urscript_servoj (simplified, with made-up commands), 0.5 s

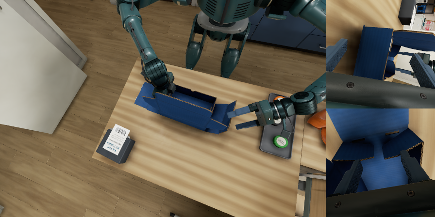R joints 108 27 -111 74 116 -79 -46, 550 -134 940, -2 14 -99, -100 4 2, 67. L joints 90 54 -92 89 133 -36 -156, 591 155 977, 42 -78 -47, -3 -53 85, 110. Torso joints 316. Base. Camera 795 -3 1583, -27 -20 -94, -32 94 -11
right: servoj([1.8922, 0.4682, -1.9352, 1.2890, 2.0211, -1.3734, -0.7984])
right: rq_move(100)
left: servoj([1.5630, 0.9485, -1.6130, 1.5509, 2.3142, -0.6311, -2.7284])
left: rq_move(0)
set_torso([0.316])
set_base([0.000, 0.000, 0.0000])

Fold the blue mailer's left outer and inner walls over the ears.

right: servoj([1.8734, 0.4929, -1.9472, 1.3067, 2.0069, -1.3562, -0.8096])
right: rq_move(99)
left: servoj([1.4282, 0.8538, -1.5438, 1.5423, 2.2684, -0.5289, -2.7083])
